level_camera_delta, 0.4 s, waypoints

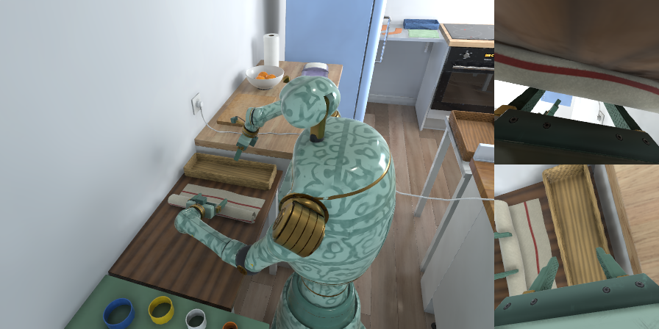R -73 803 1152, -37 92 13, 34 0 94, 72. L -194 904 966, 33 33 89, -94 0 35, 109. Base. Camera 1754, -3 60 80, 100 5 0

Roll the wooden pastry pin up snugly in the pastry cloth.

R500500500 L518508549500500500500 B500500500
